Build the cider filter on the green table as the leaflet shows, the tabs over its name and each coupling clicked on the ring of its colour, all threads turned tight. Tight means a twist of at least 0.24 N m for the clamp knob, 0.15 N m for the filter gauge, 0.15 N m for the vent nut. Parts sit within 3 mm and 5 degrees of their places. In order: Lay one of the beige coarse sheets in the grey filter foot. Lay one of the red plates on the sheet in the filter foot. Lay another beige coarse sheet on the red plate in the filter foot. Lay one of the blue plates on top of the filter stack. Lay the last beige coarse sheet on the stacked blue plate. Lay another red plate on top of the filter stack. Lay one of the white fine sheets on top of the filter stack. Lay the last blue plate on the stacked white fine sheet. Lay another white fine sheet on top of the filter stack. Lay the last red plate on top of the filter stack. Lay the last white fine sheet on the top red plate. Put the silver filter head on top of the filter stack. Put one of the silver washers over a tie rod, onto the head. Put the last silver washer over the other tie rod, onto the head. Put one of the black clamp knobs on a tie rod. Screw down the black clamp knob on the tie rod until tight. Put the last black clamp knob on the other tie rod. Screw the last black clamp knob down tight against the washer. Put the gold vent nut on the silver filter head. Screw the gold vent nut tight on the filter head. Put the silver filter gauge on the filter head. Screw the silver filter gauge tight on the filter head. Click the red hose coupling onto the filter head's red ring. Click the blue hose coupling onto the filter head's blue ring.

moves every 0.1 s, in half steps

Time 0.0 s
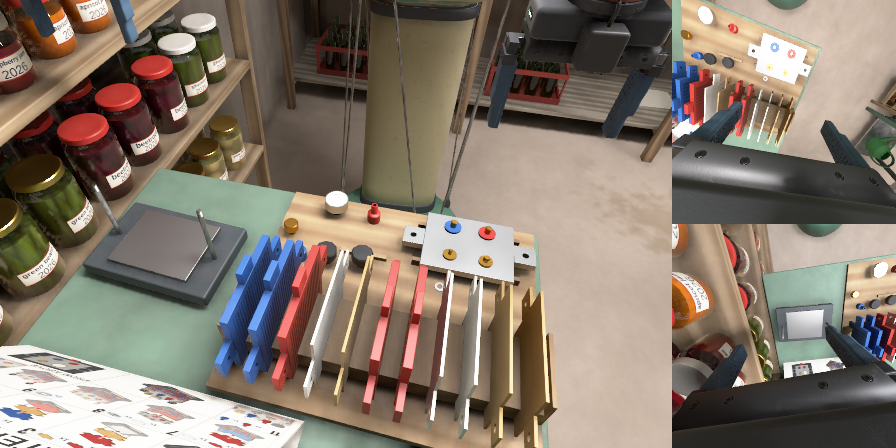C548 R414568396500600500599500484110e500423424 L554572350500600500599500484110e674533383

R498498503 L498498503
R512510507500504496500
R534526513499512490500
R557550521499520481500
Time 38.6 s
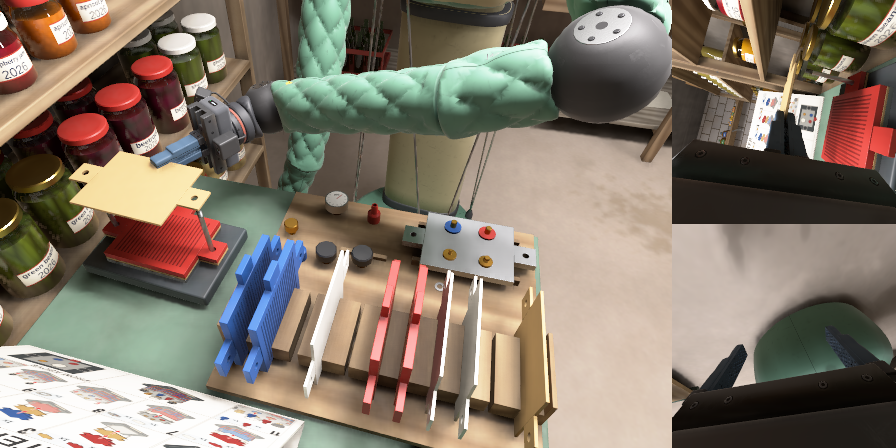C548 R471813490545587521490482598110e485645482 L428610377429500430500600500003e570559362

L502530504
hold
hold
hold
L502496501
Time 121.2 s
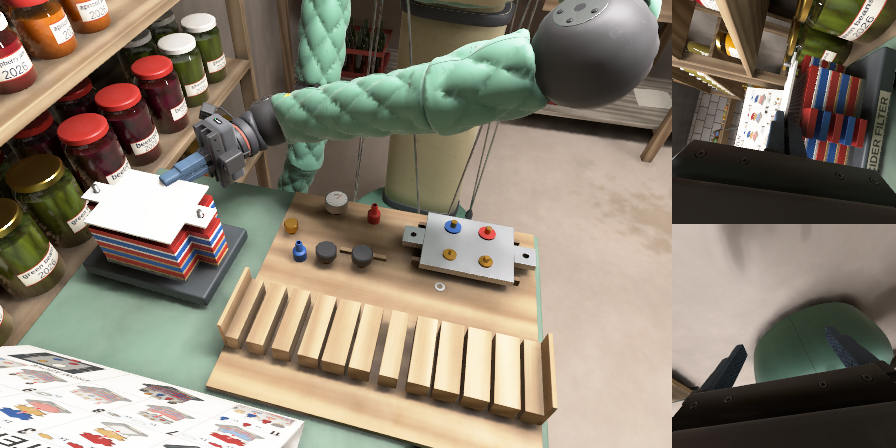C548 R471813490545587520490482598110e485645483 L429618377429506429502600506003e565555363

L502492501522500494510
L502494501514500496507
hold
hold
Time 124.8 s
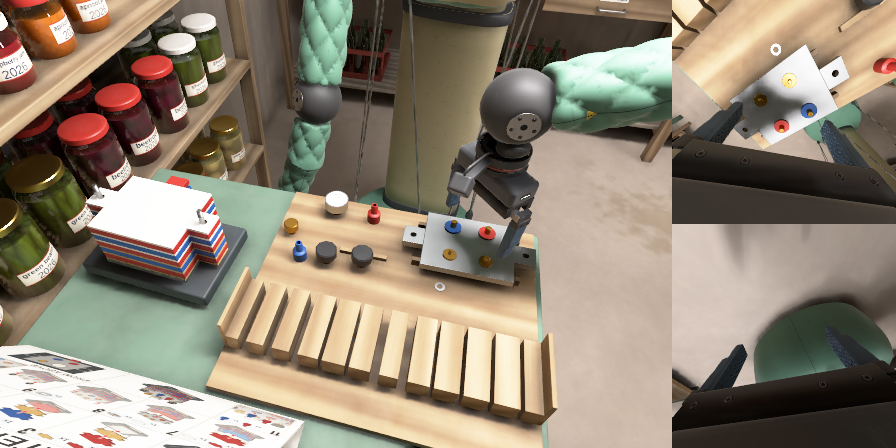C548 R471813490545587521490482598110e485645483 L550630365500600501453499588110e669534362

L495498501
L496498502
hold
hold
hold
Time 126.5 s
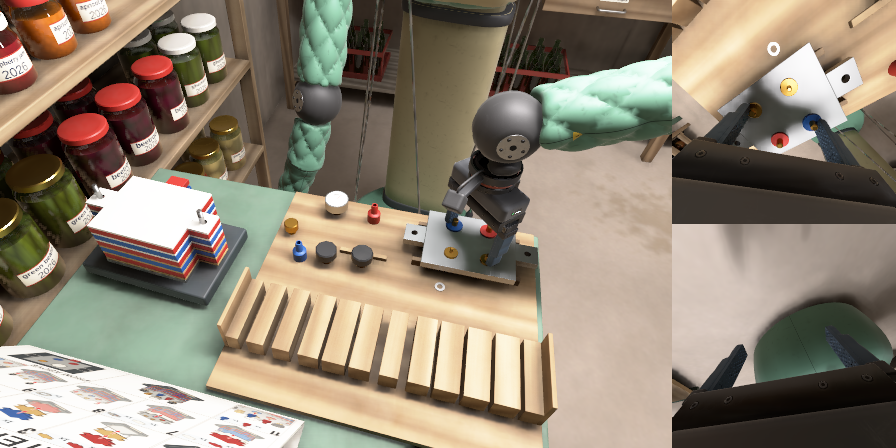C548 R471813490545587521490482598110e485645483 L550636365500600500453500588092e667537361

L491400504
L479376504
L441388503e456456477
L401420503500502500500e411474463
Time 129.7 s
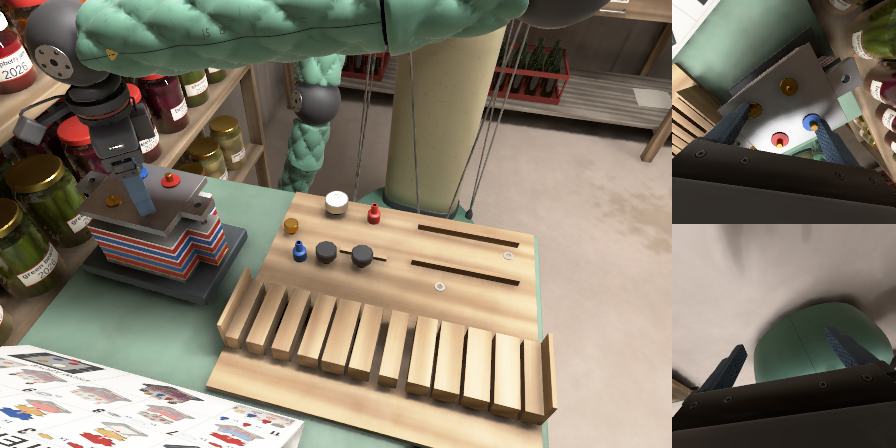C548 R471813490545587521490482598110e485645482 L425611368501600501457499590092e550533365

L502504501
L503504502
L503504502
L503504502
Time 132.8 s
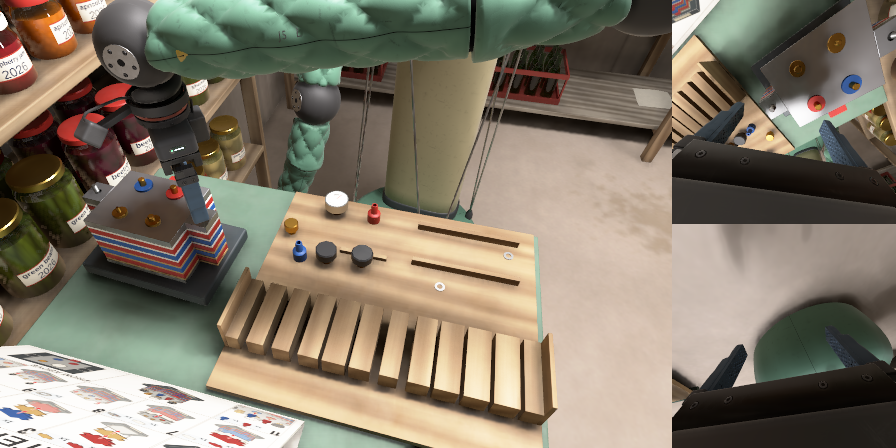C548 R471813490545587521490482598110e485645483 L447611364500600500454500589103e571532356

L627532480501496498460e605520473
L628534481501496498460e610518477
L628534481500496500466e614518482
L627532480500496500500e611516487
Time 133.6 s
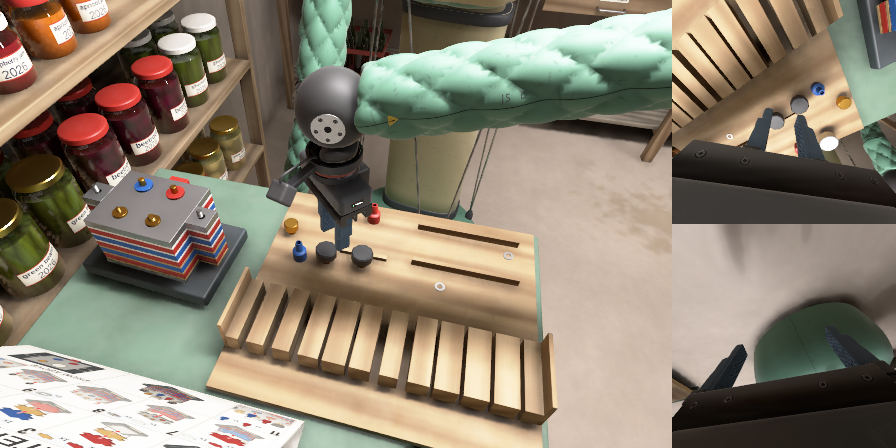C548 R471813489545587521490482598110e485645483 L499625355500600500449500586032e620536350

L627534480500496500500e610512512
L627532480500496500500e615508517
L622530480500496500500e605508521
L617532481501496498500e597506523
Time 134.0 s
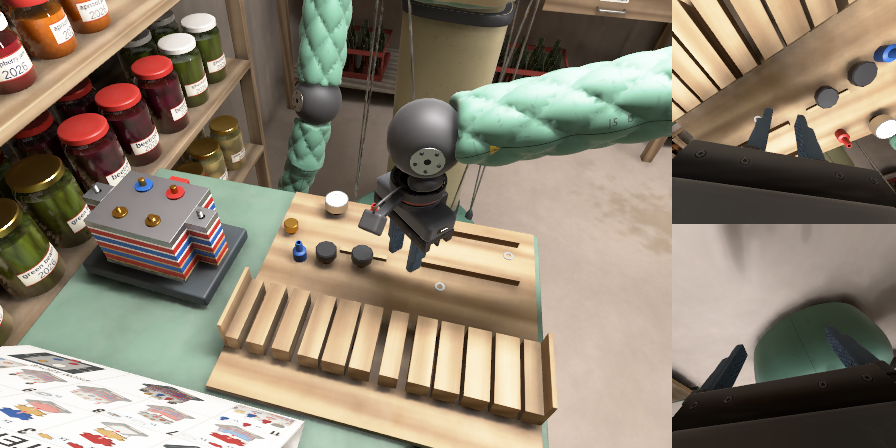C548 R471813489545587521490482598110e485645483 L524633351500600500447500585032e644537353

L583534488500496500500
L549534496
L516524500
hold
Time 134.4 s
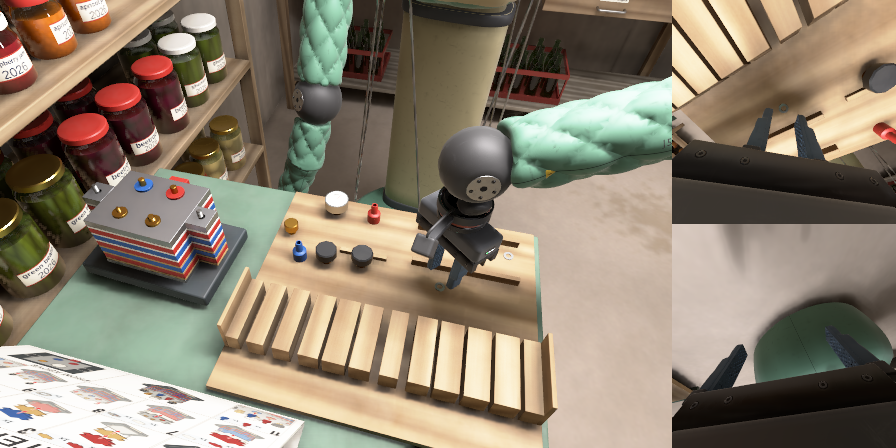C548 R471813490545587521490482598110e485645483 L537640349499600500445500584032e654539357

hold
hold
hold
hold
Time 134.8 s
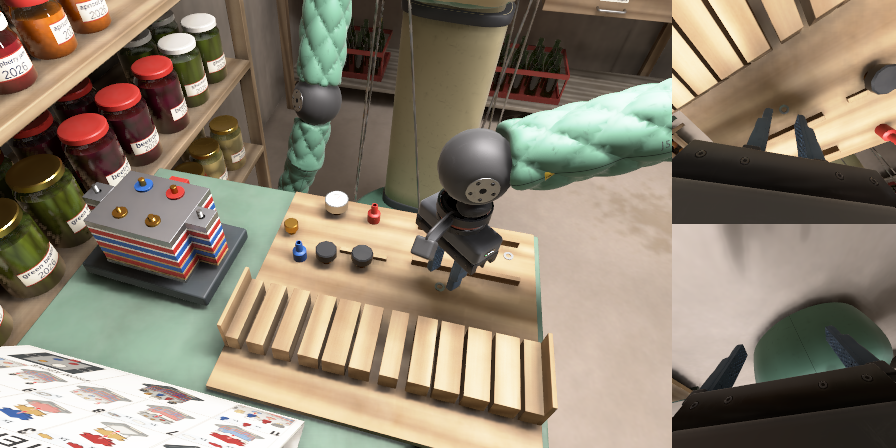C548 R471813489545587521490482598110e485645483 L537640349500600500445500584032e654539357

hold
L501494503
hold
hold
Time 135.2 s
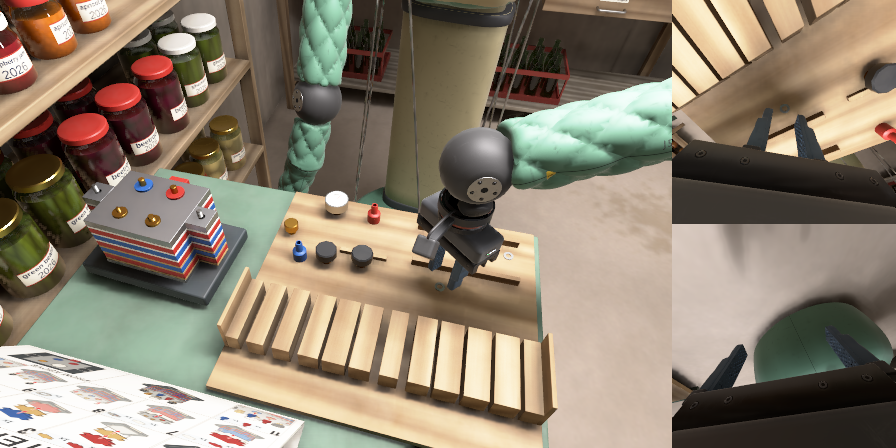C548 R471813489545587521490482598110e485645483 L537639349500600500445500584032e655539357

hold
L498518503
L498536503
L500540504
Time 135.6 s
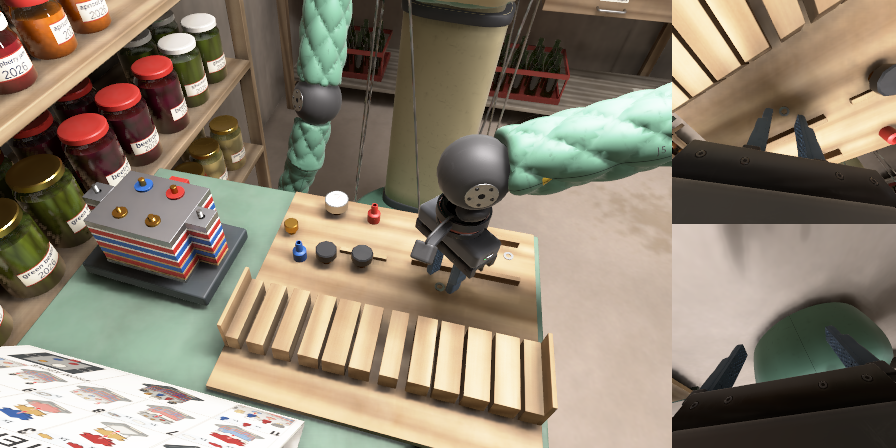C548 R471813490545587521490482598110e485645483 L537643349500600500445500584032e654541357

L501524503
L501512503
L499502502500500500468
hold
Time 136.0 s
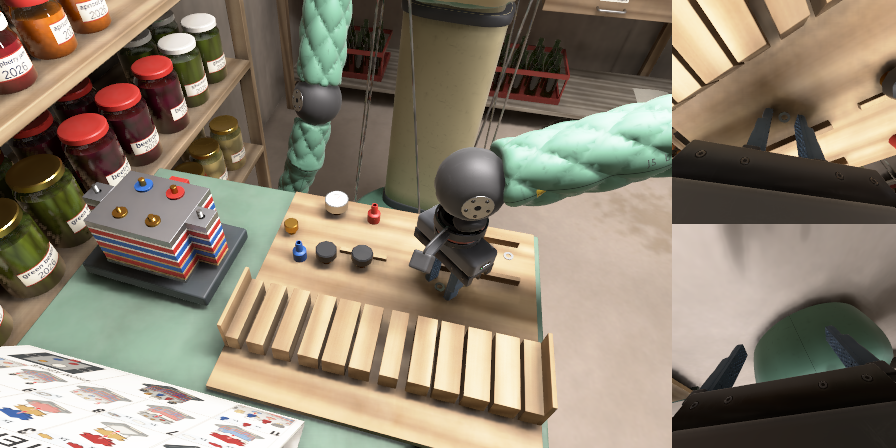C548 R471813489545587521490482598110e485645483 L537647349500600500445500584032e653543357

hold
hold
L498494503
L498472503
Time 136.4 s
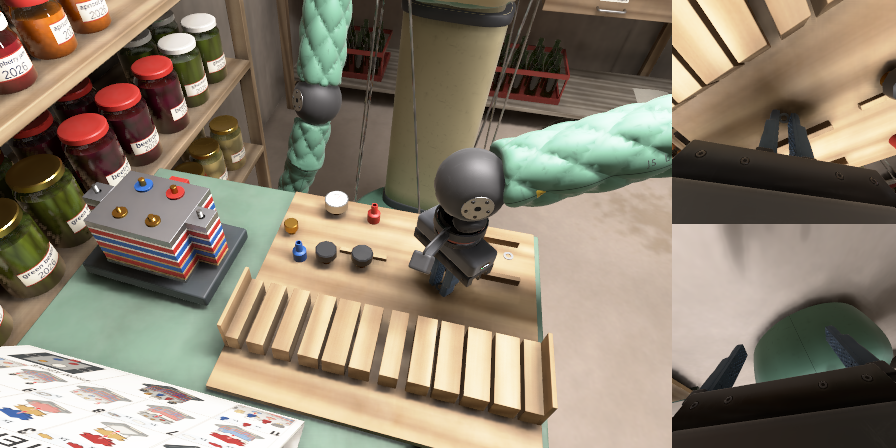C548 R471813490545587521490482598110e485645483 L537647349500600500445500584014e653543357

L496442502500498500500
L485410505498492499500e493460492
L466394511500484500500e476454486
L427410518500466500500
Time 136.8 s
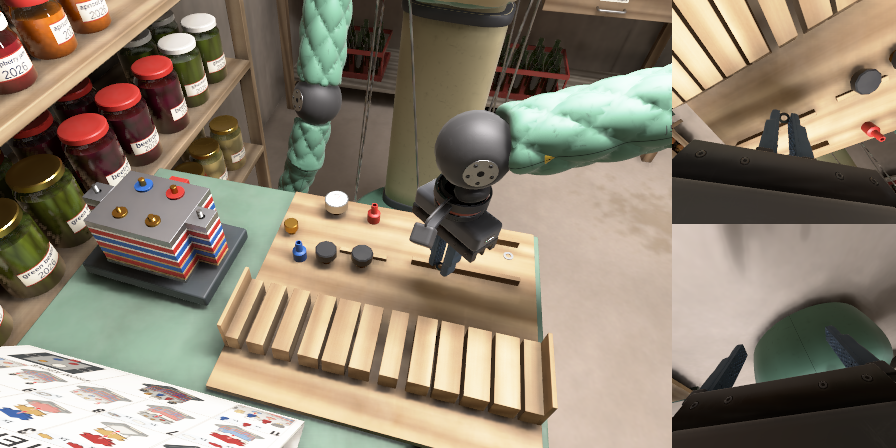C548 R471813490545587521490482598110e485645483 L534631349499600500441500581014e653535356

L394444525501448498500
L372466526501438498500
L368472526500436500500e373514480
L371474528500436500500e374510486
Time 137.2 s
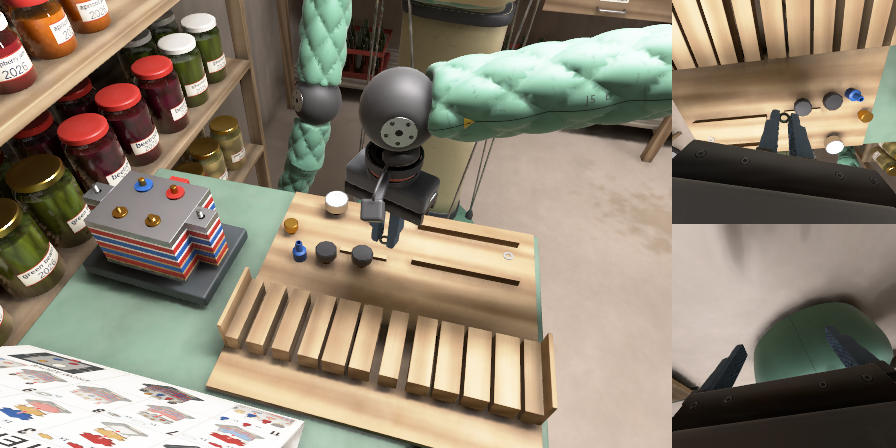C548 R471813489545587521490482598110e485645483 L510623354500600501414500551014e632536351

L368470530499434502500
L368472530497434501500
L369472529498434499500
L370472527500434500500e365508510
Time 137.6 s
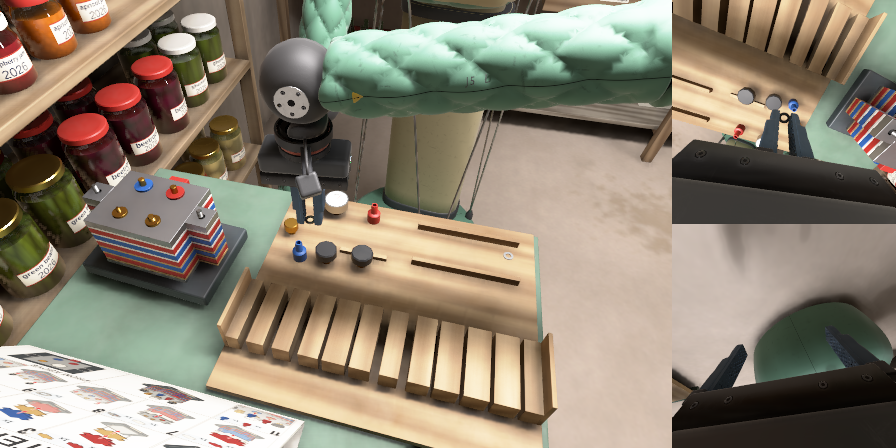C548 R471813489545587521490482598110e485645483 L483618359501600500400501507014e606538350

L370472527499434502500
L370472527499434502500
L373474529499436502500
L371470528499434502500e366506536
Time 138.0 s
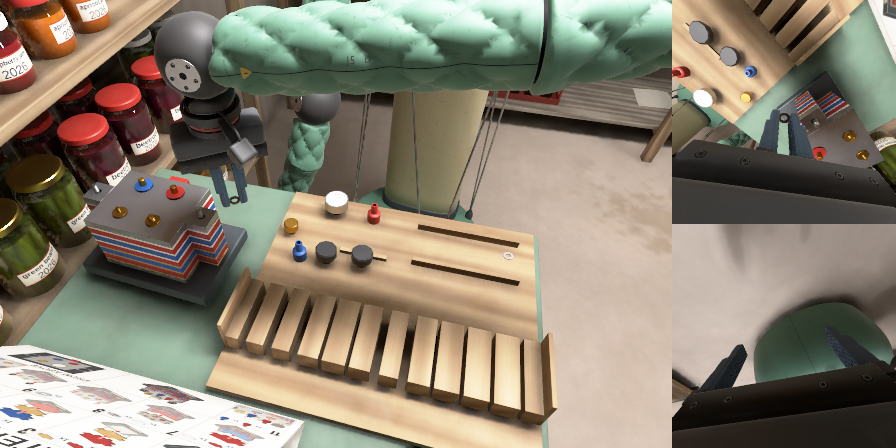C548 R471813490545587521490482598110e485645483 L456612364500600501408500461014e580539354

L372472526499434502500e365498543
L370470527500434500500
L372472526500434500500
L374472527497436501500
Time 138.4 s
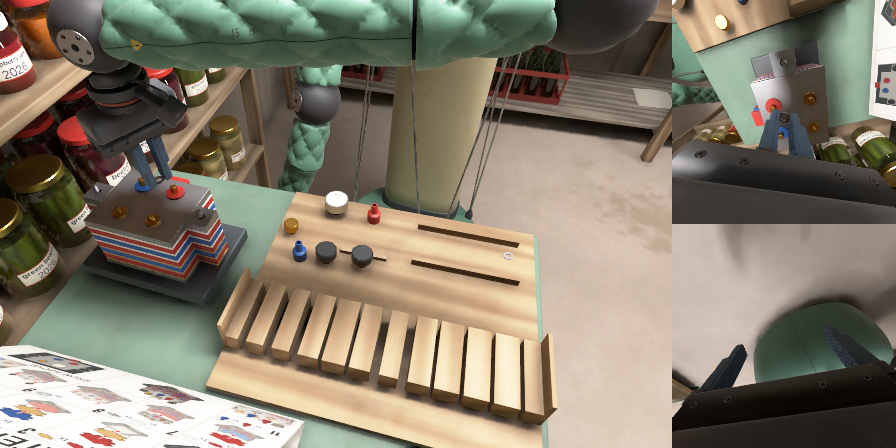C548 R471813490545587520490482598110e485645483 L429607370501600501436501424014e554538364

L377478526497436501500e369498577
L397500524499446502500e386506575
L419524516499458502500
L457540507499474502500
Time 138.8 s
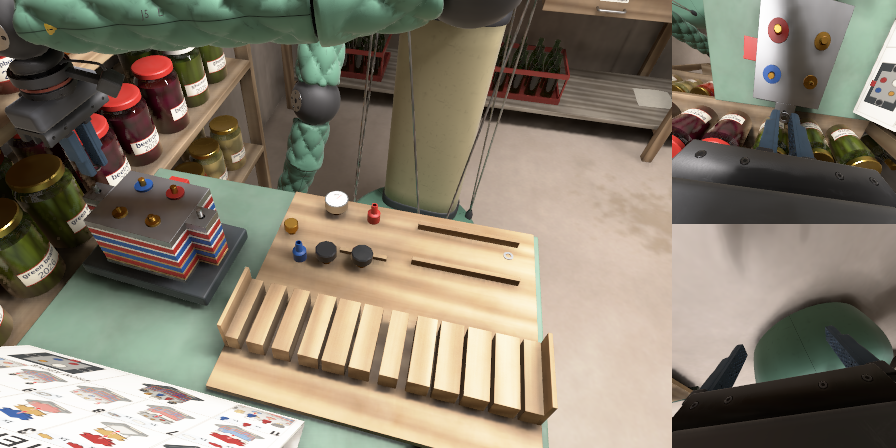C548 R471813490545587520490482598110e485645483 L406607374501600501469501405014e532539378

L485542503499488502500
L501528498
hold
L503498502
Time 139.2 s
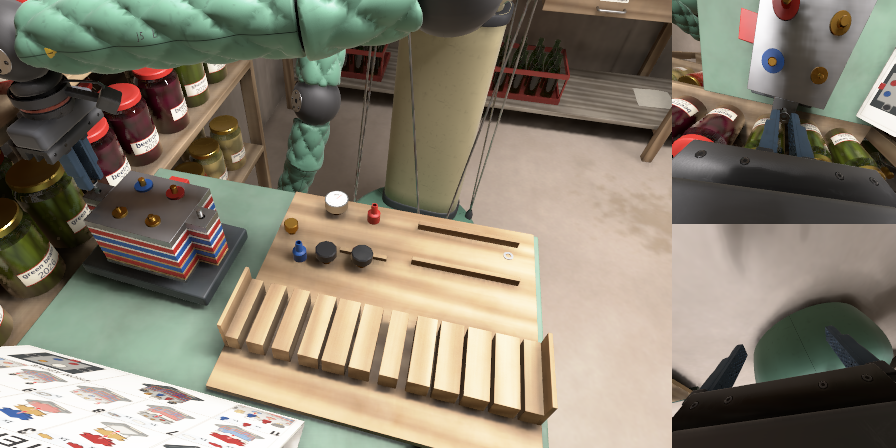C548 R471813489545587521490482598110e485645483 L403614374500600500474500403014e529543380

hold
hold
hold
L505496499
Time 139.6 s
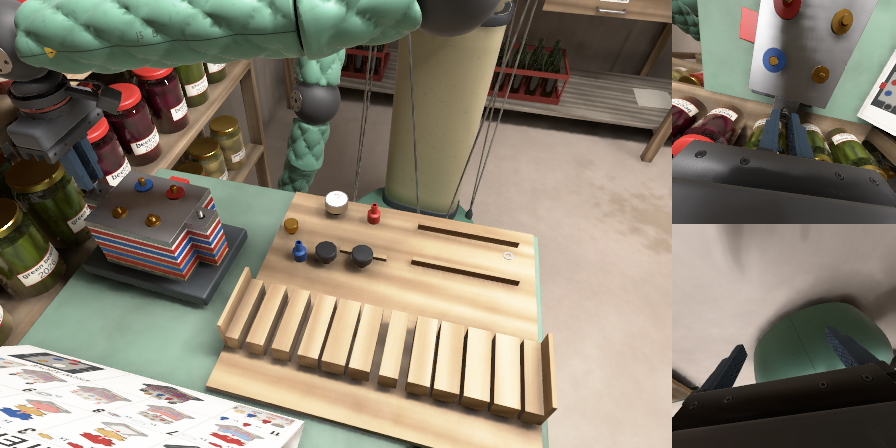C548 R471813490545587520490482598110e485645483 L403614375500600500474500403014e529543381

L508496498
hold
hold
hold
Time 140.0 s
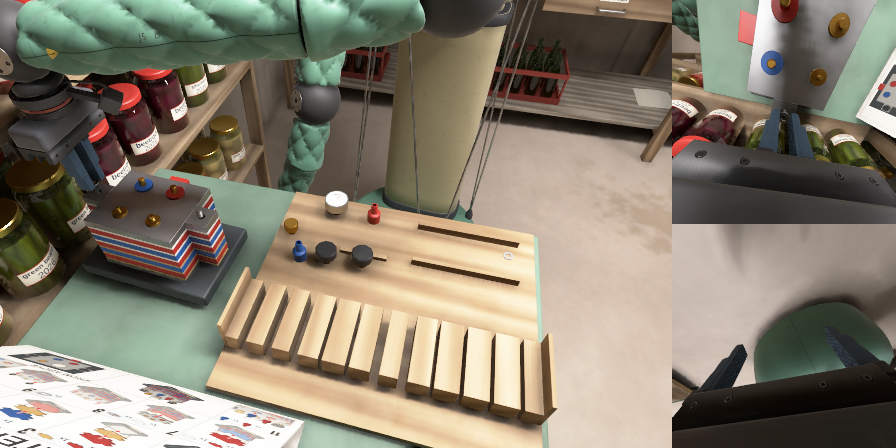C548 R471813490545587521490482598110e485645483 L404614374500600500474500403014e530543380

L502498504
L502500504
L501504505
L501504503
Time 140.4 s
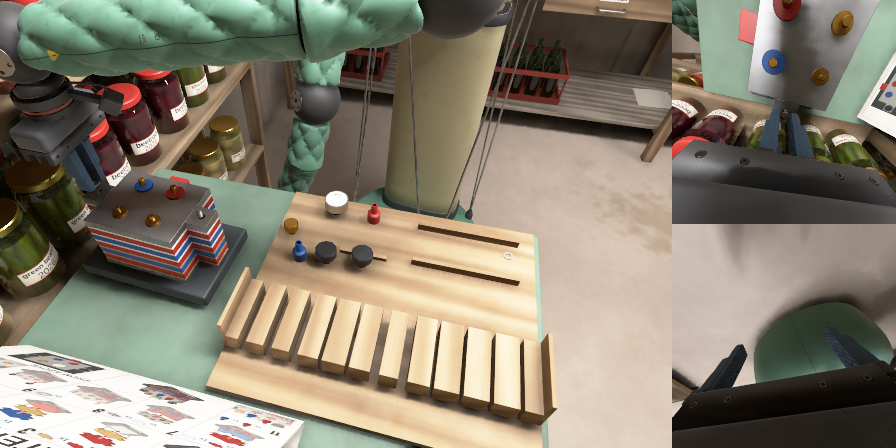C548 R471813490545587521490482598110e485645483 L404615375500600500474500403014e530543380

L502506501
L502506501
L503508502
L503508502
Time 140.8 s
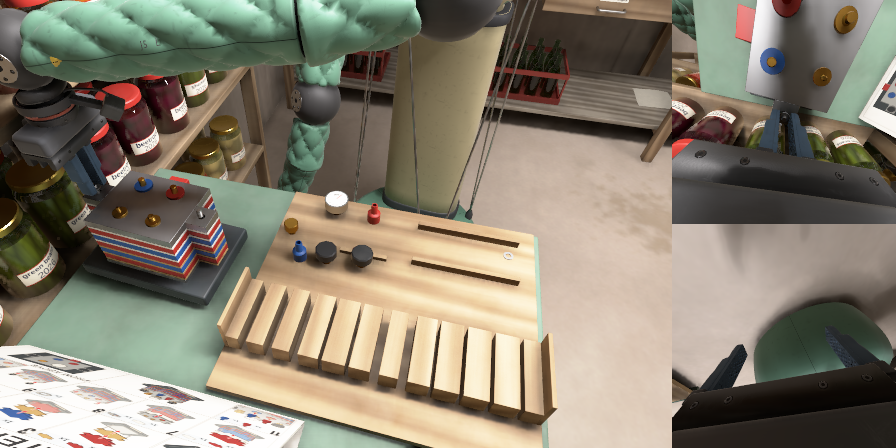C548 R471813490545587521490482598110e485645483 L403617374500600500474500403014e529544381

L505506503
L503506502
L503504502
hold
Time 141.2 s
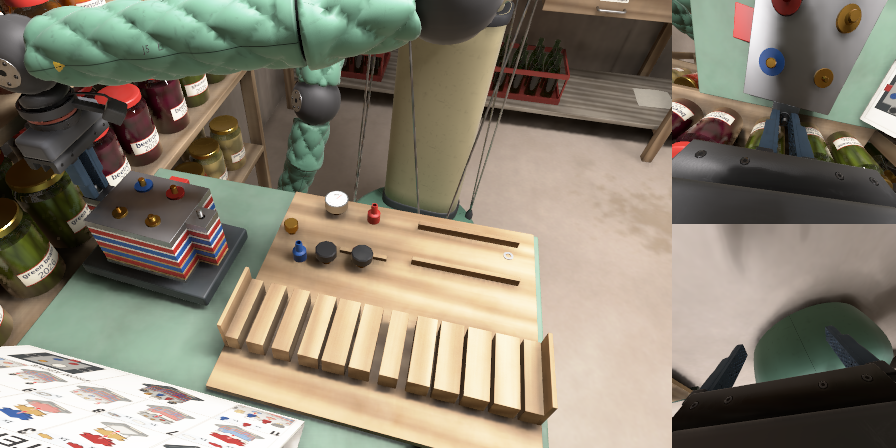C548 R471813489545587520490482598110e485645483 L404618374500600500474500403014e529545381

L503496502
hold
hold
hold
hold
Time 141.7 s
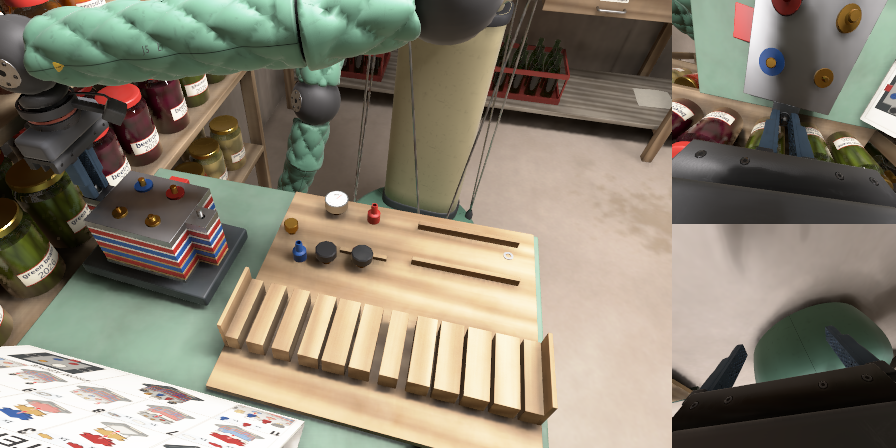C548 R471813490545587521490482598110e485645483 L403618374500600500474500403014e529545381

hold
L503496502500500500511
hold
hold
hold
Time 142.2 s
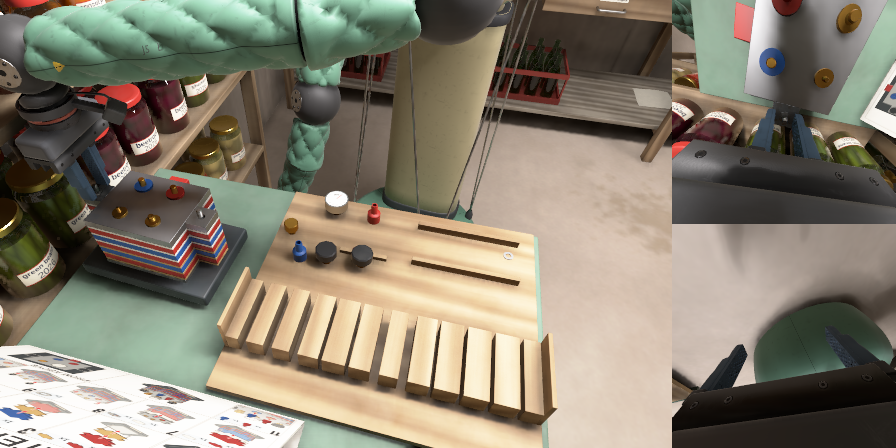C548 R471813490545587520490482598110e485645483 L404618375500600500474500403025e529545381

L503480502
L503452502
L516430500500502500500
L538420499500508500500
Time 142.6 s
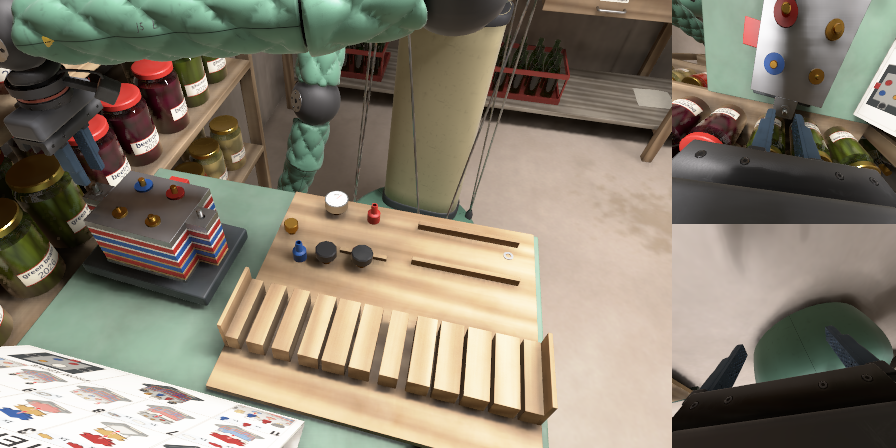C548 R471813490545587520490482598110e485645483 L405608374500600500473500404025e531542379

L573444498500516500507e562478452
L610484494500526500500e593498438
L634518491500532500500e614514434
L643528492500534500500e623522439
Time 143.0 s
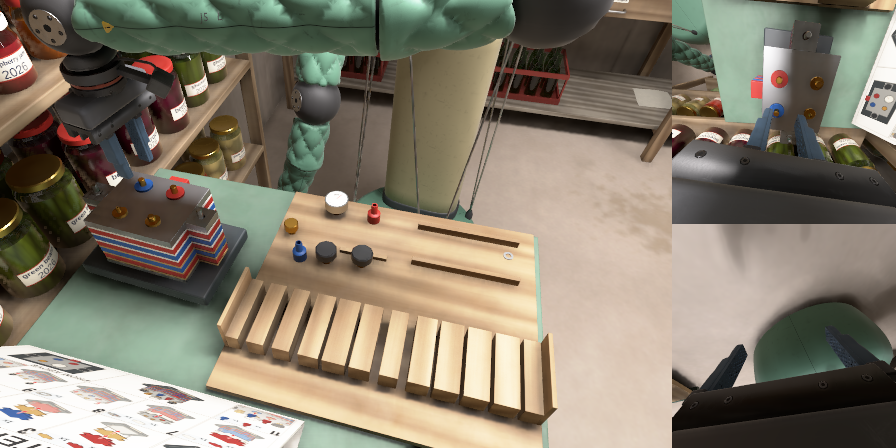C548 R471813490545587521490482598110e485645483 L427606373500600499456499410032e550539366

L643528492501534498500e625520447
L639528494501532498500e620518456
L642530494501532498500e621514461
L642528494503534499500e627514467
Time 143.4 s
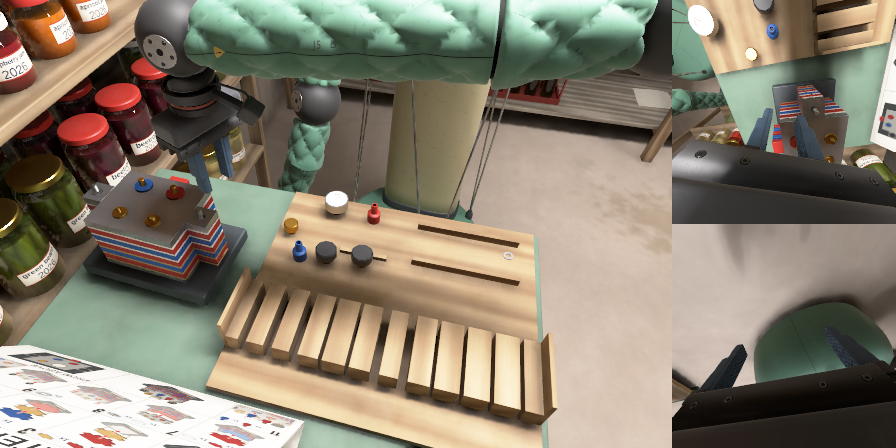C548 R471813490545587520490482598110e485645483 L455612371500600499437499423032e576541356

L643528492503534499500e630512473
L645530493501534498500e629510479
L640528493501534498500e625508486
L643530492501534498500e631506492
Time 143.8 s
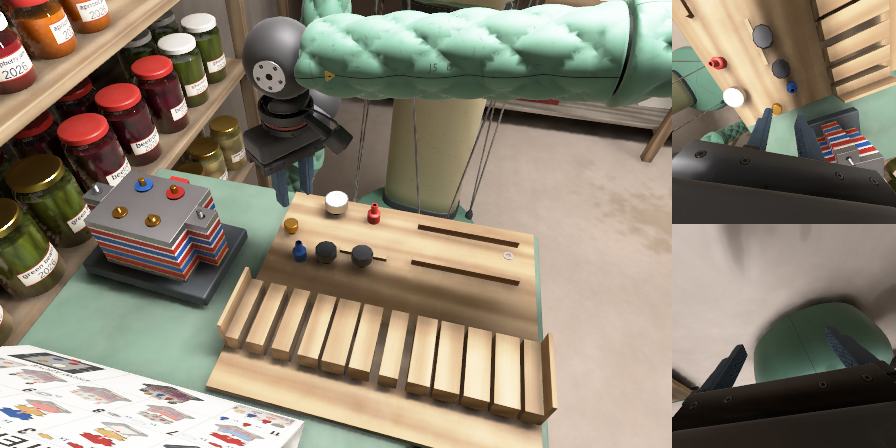C548 R471813490545587521490482598110e485645483 L484618370500600500420500440032e603542351

L641528491500532500500e627504499
L638526492500532500500e626502505
L640528493501534498500e628500511
L639526494501534498500e626496517
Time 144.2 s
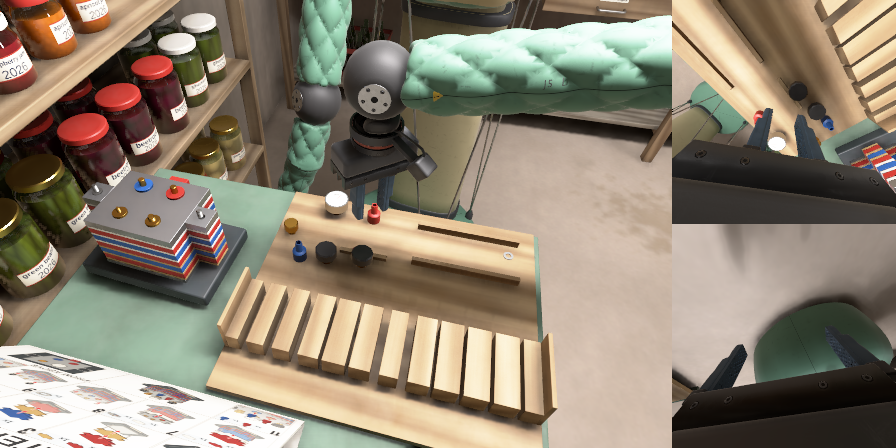C548 R471813490545587521490482598110e485645483 L512624368500600500408500460032e631542352

L639528494500532500500e627494524
L638526492500532500500
L640528493501532498500
L638526492499532497500
